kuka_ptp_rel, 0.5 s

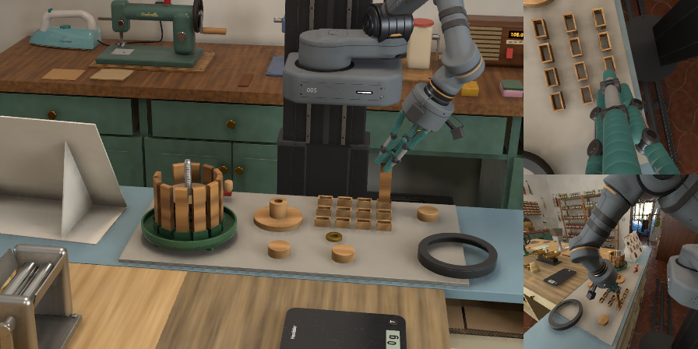R joints -97 74 45 98 -48 70 80, 373 161 132, -12 -50 -86, -82 -44 37, 15. Torso joints 855. Camera 2239 97 894, -91 -11 -40, -12 99 1

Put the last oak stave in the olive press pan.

PTP_REL {A1 2.42, A2 -0.21, A3 -5.80, A4 1.39, A5 -1.24, A6 3.74, A7 -5.27}
GRIP(8.6)
